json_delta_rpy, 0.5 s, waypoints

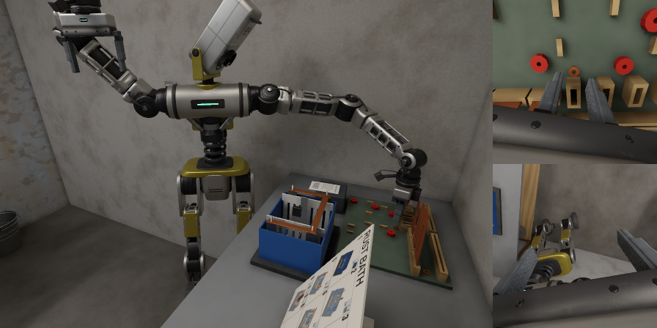R 313 -255 565, 0 0 -100, 0 -100 0, 110. L 321 643 65, 0 -1 -100, -73 68 0, 32. Base. Camera 1070 90 601, -92 4 -39, 5 100 -2

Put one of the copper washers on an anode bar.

{"right": {"position": {"x": -0.1, "y": -0.2, "z": 0.0}}, "left": {"position": {"x": 1.2, "y": -1.7, "z": -41.8}, "rotation": {"roll": 0.7, "pitch": -0.3, "yaw": -0.7}}}
